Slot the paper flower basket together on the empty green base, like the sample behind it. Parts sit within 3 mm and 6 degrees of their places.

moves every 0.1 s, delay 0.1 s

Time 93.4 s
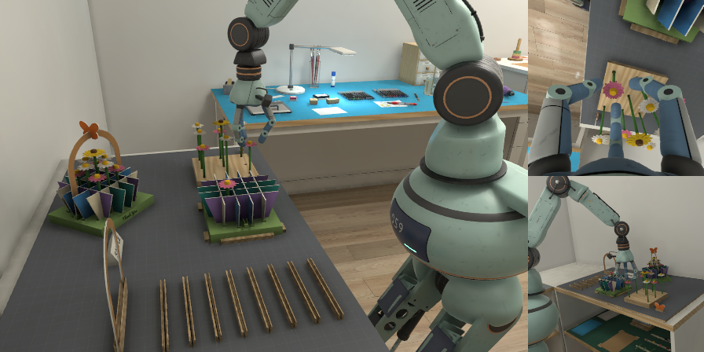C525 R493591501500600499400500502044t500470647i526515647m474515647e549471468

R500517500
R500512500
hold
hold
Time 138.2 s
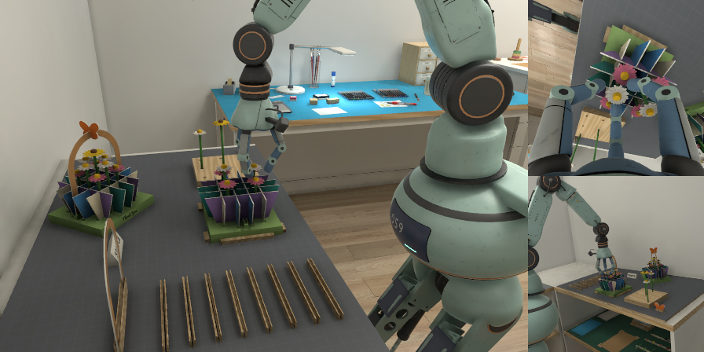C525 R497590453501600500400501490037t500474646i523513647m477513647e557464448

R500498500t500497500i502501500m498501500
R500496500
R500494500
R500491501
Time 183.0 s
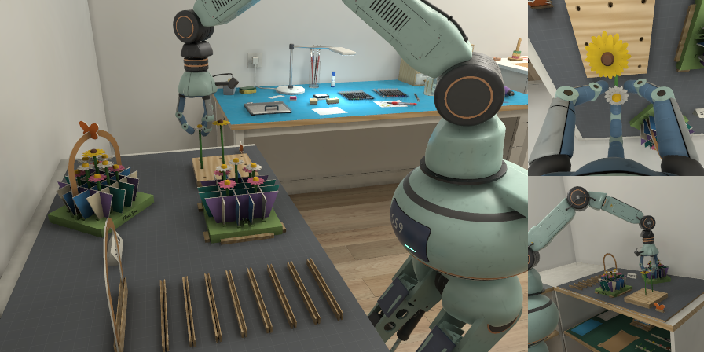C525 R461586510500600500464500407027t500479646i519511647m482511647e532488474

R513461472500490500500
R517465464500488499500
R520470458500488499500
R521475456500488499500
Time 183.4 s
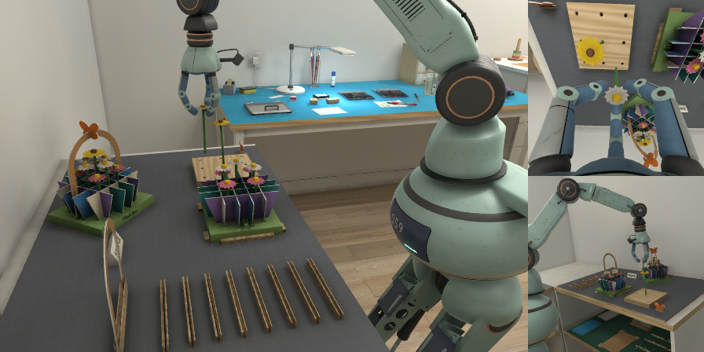C525 R466570498500600500477500403027t500479646i519511647m482511647e541476466

R522478456500488500500
R522481455499488500500
R522484453499488499500
R522487451499488499500
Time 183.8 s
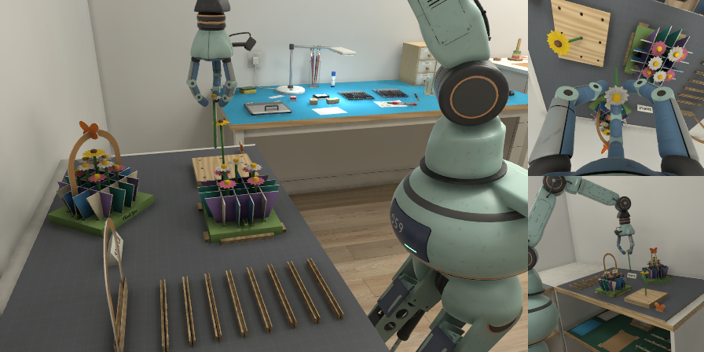C525 R475560478499600500495500400027t500479646i519511647m482511647e554466456

R523492451500488499500
R523497452500488499500
R520506457499489499500
R516514465499491500500
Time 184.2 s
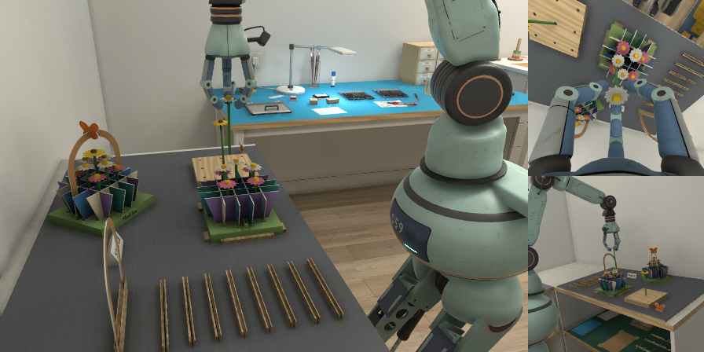C525 R485556457500600501514501401027t500479646i519511647m482511647e565460449

R510517479499494500500
R505516491
R501510497
hold
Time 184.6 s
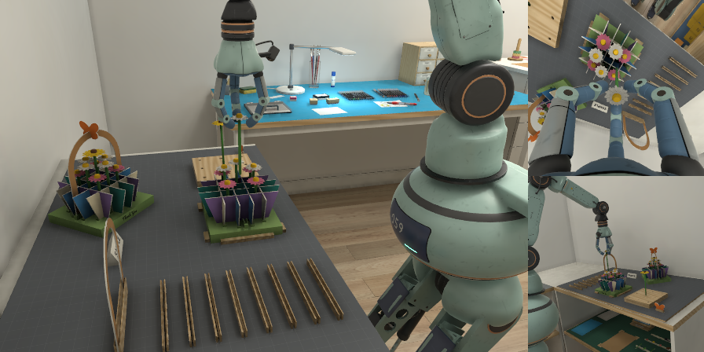C525 R490563446500600500523500403027t500479646i519511647m482511647e567460447

hold
hold
hold
hold
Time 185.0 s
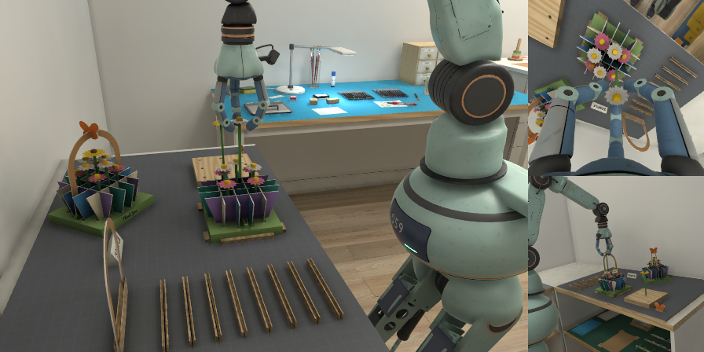C525 R490563446500600500523500403027t500479646i519511647m482511647e567460446

hold
R500509500
R501518500501500499500
R500527500
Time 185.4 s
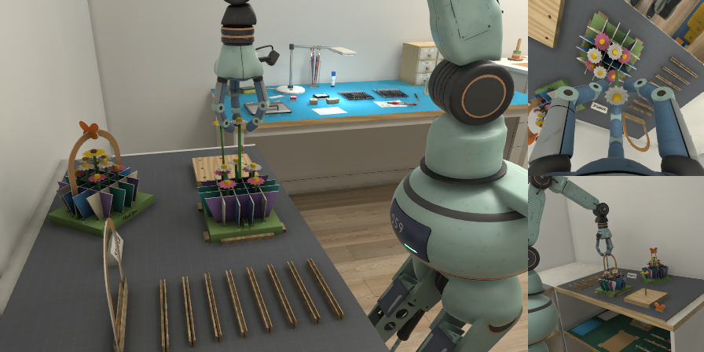C525 R490565446500600500523500403027t500479646i519511647m482511647e566460446

R500534500
R500535500
R500532500
R500524500
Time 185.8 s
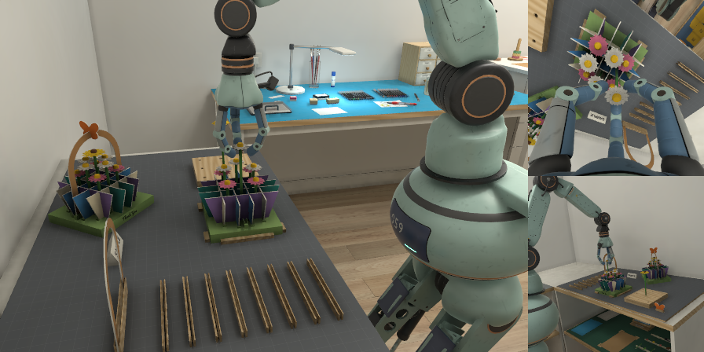C525 R490578446501600501523500403027t500479646i519511647m482511647e559463446

R500516500
R501510500
R500509500
R498509500
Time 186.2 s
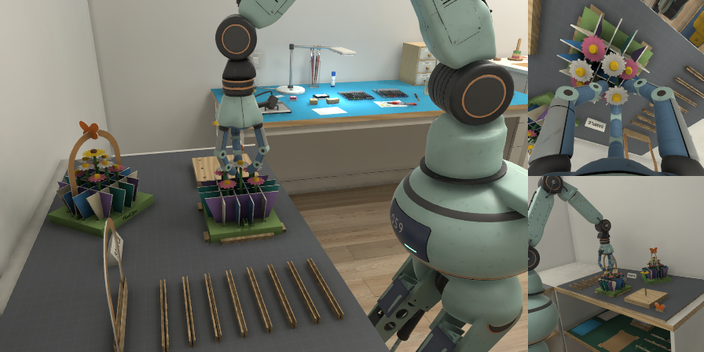C525 R490587446501600501523500403027t500479646i519511647m482511647e554466446

R497508500
R498505500
hold
hold
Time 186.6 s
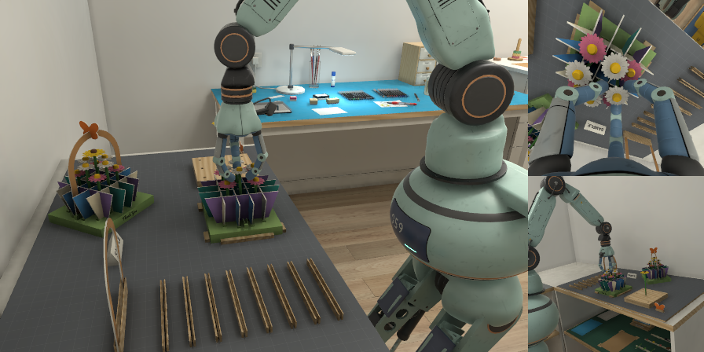C525 R489590446501600501523500403027t500479646i519511647m482511647e552467446

Rt500495500i504502500m495502500
hold
Rm496502500
hold
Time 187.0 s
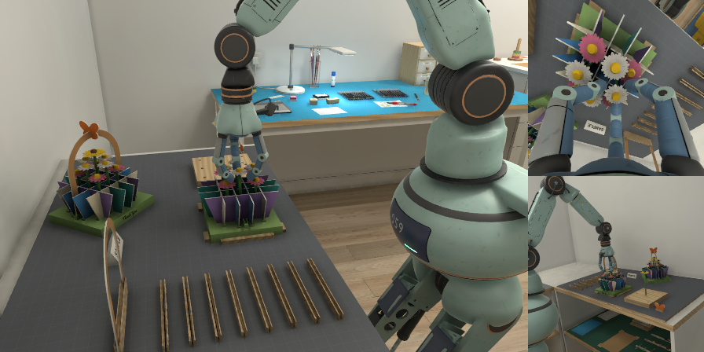C525 R489590446501600501523500403033t500475646i521512647m479512647e552467446

hold
hold
hold
hold
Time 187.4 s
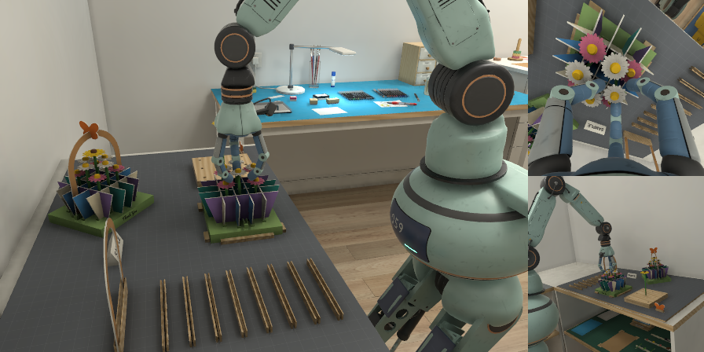C525 R489590446501600501523500403036t500474646i522513647m477513647e552467446

hold
hold
hold
hold
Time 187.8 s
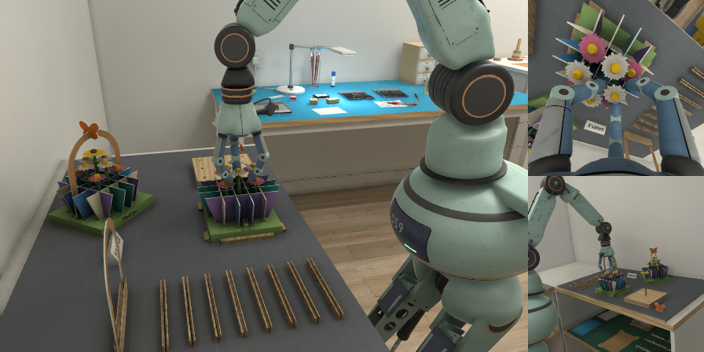C525 R489590446501600501523500403036t500474646i523513647m477513647e552467446

hold
R502500499
R504500498
R505500497
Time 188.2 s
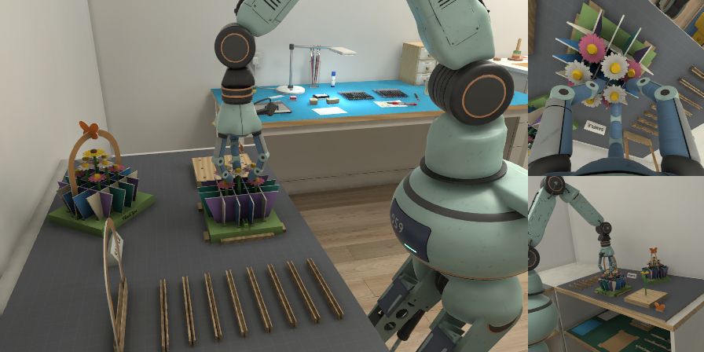C525 R490590446501600501523500403036t500474646i523513647m477513647e552467446

R504500498
R504500498
hold
hold
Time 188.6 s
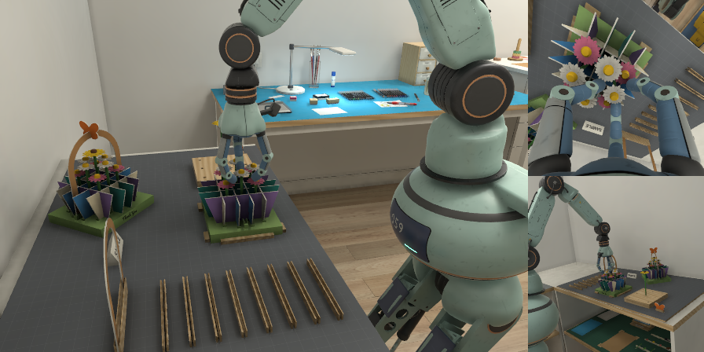C525 R491590445501600501523501403036t500474646i523513647m477513647e553466445

hold
hold
hold
R501499500t500495500i505503500m495503500
